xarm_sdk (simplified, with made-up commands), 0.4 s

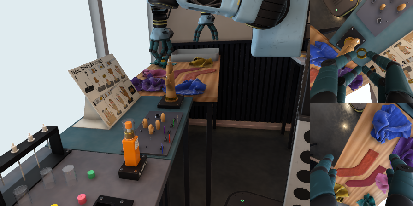R 462 -402 1118, 0 0 -100, 67 74 0, 112, tips 19 -66 131, 19 66 131, -19 66 131, -19 -66 131. L 506 70 1089, 7 -4 -100, 47 88 0, 19, tips 19 18 131, 19 -17 131, -19 -5 131, -19 8 131. Base. Camera -27 976 1275, 51 -78 -36, -85 -52 -7
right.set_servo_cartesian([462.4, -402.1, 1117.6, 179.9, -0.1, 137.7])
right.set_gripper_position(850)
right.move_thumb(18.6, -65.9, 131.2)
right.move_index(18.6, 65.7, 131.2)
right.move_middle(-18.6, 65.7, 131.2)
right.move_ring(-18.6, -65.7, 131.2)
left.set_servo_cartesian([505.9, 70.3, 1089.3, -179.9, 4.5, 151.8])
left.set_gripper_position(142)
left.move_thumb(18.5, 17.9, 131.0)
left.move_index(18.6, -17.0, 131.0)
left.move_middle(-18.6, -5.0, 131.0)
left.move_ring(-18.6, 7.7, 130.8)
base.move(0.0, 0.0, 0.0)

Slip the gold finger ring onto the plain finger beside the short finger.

right.set_servo_cartesian([462.4, -402.2, 1117.6, 179.8, -0.1, 137.7])
left.set_servo_cartesian([517.6, -13.1, 1093.8, -179.5, 4.7, 144.0])
left.set_gripper_position(32)
left.move_thumb(18.5, 15.0, 130.1)
left.move_index(18.6, -11.7, 129.3)
left.move_middle(-18.6, -1.0, 128.6)
left.move_ring(-18.6, 3.0, 128.8)
